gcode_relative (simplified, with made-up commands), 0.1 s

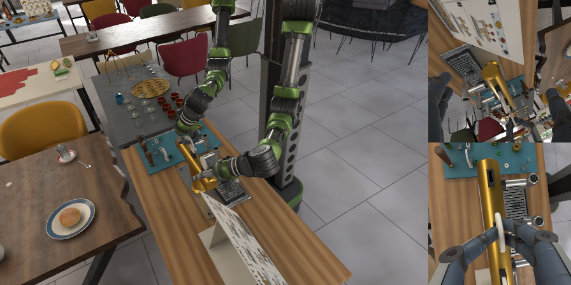R 542 112 287, -17 -29 -94, -98 15 14, 0, tips 0 -8 145, 12 9 146, -12 9 146. L 584 360 293, 7 -54 -84, 83 -44 35, 126, tips 0 75 146, 12 -74 147, -12 -74 147. Base. Camera 893 893 1003, -39 -65 -66, -82 57 -8

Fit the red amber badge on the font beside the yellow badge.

T1 G91 G1 X-0.2 Y-1.0 Z-1.0 A-0.4 B0.1 C0.0 S0.0
